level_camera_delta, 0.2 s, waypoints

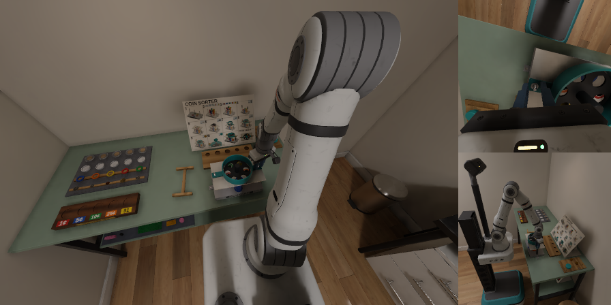R 143 614 424, -1 100 0, -86 -1 -51, 24. Base. Camera 748, 0 77 64, 100 0 0

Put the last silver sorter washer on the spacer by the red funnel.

R500493500 B500500500
